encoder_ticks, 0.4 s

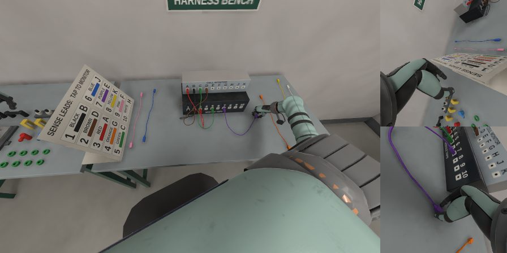R joints -6 46 27 68 99 -75 -58, 323 -623 15, 10 -17 -98, 87 50 0, 7, tips 13 26 105, 13 55 105, 5 36 62. L joints 66 87 -51 105 112 -69 6, 500 325 352, 17 18 -97, -72 70 0, 15, tips 13 -20 104, 13 -59 105, 5 -36 62. Torso joints 359. Base. Head -26 55. Camera 71 -33 627, 49 -25 -83, -44 -90 1
1977,2577,2352,2820,3170,1192,1393,7,13,26,105,13,55,105,5,36,62,2802,3041,1469,3246,3324,1268,2122,15,13,-20,104,13,-59,105,5,-36,62,359,0,0,2048,1750,2674

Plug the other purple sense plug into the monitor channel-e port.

1976,2578,2352,2823,3171,1191,1396,0,13,33,105,13,50,105,5,36,62,2802,3041,1469,3245,3324,1268,2122,15,13,-19,105,13,-58,105,5,-37,62,359,0,0,2048,1749,2674
